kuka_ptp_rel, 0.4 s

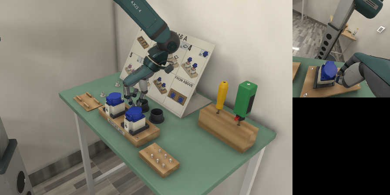R joints 82 79 59 79 -165, 106 -487 105, -15 -1 -99, 6 100 -2, 0, tips 15 36 124, 16 56 125, 6 44 72. Torso joints 838. Base. Camera -639 -424 608, 84 -11 -54, -13 -99 1

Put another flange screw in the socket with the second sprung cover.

PTP_REL {A1 0.13, A2 0.99, A3 -0.87, A4 -0.11, A5 -0.11}
